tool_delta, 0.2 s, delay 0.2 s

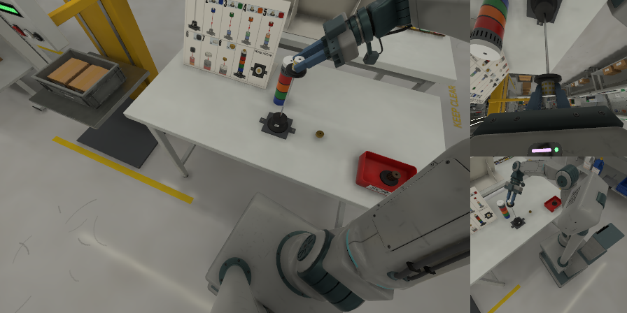R 167 312 436, -77 64 6, -6 1 -100, 25. Base. Head 33 63. Camera 1364, 0 89 46, 100 0 0

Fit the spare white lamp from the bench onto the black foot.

R566501556500500500490 B500500500
